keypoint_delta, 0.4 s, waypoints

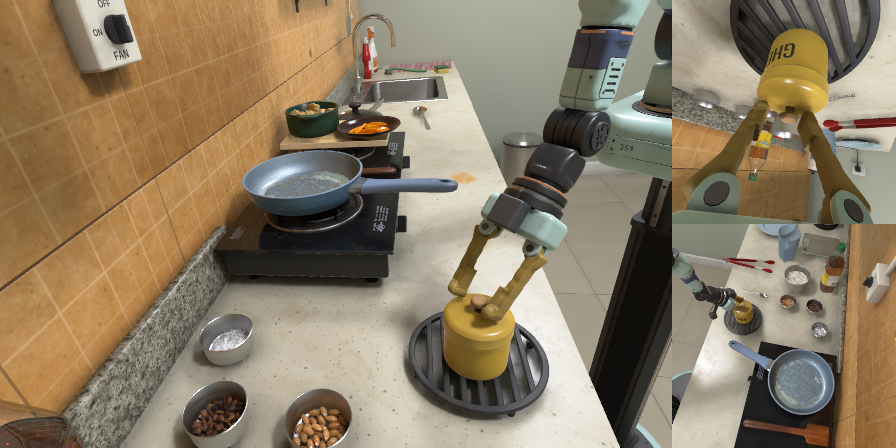R 140 340 392, -55 77 -33, 51 0 -86, 39. Camera 1310, -5 49 87, 99 10 0

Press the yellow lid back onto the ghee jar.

R503447502474501549531500452
